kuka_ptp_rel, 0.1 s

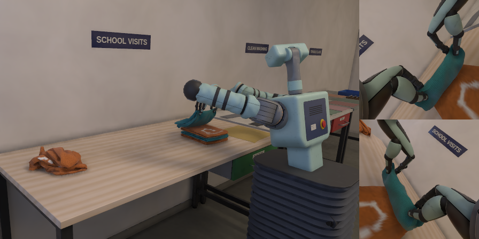R joints 82 47 -51 111 65 -83 77, 591 -24 972, 30 14 -94, 85 42 33, 2, tips 19 28 105, 16 44 106, 3 40 105. L joints 106 65 -84 119 63 -72 102, 588 96 972, 32 -8 -94, -92 22 -33, 3, tips 10 -27 106, 17 -42 105, 4 -43 107. Torso joints 162. Base. Camera -560 1365 1336, 70 -68 -24, -69 -72 5

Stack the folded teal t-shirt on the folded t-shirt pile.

R: PTP_REL {A1 -1.51, A2 0.27, A3 -0.16, A4 2.08, A5 -2.13, A6 0.11, A7 1.16}
R: GRIP(0.0)
L: PTP_REL {A1 -1.29, A2 0.28, A3 -0.01, A4 2.07, A5 -2.39, A6 -1.15, A7 2.53}
L: GRIP(0.0)
